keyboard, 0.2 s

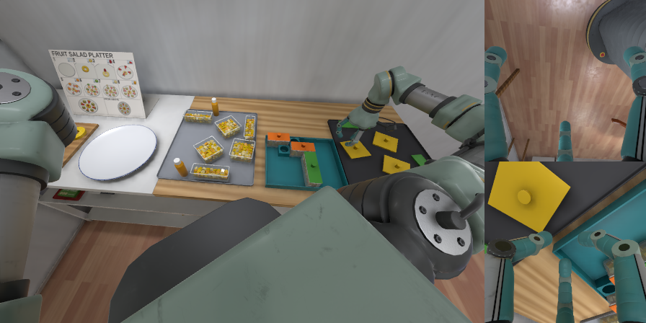R 441 496 472, 0 100 0, -96 0 -28, 38, tips 0 -27 146, 23 13 146, -24 13 146. L -469 310 -35, 0 100 0, 85 0 52, 142, tips 0 82 147, 71 -41 147, -71 -41 147. Base. Head -31 54. Camera 583, 0 81 58, 100 0 0

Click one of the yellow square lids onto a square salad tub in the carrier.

R> d37 f11 w4
